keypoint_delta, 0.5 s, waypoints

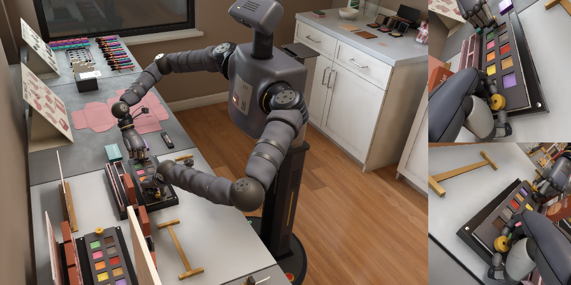R -299 978 1305, 0 100 0, 60 0 -80, 18, tips 16 24 106, 17 70 108, 6 43 74, -10 41 66, -21 39 59. L -196 978 1070, 1 100 -1, 65 -1 -76, 18, tips 17 -24 107, 17 -70 107, 6 -43 73, -10 -40 64, -21 -38 57. Base. Camera 1019, 1 56 83, 100 -1 0

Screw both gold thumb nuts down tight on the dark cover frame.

R501499499481501471521501530t499500500i500500500m500500501l501500500 L502501498509500532491500471t500500500i500501500m500500502r500500501l500499502 B500500500
